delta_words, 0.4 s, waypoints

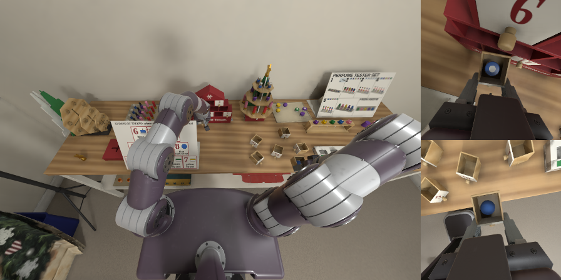R 459 672 264, 0 97 26, 100 0 1, 52. L -55 698 594, -6 93 36, 99 1 15, 52. Base. Head 0 57. Camera 791, 0 84 54, 100 0 0

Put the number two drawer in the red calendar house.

R right 0 tipaway 0 close 10 L left 4 up 4 away 8 tipnear 5 cw 6 tipright 1 close 10 B500500500
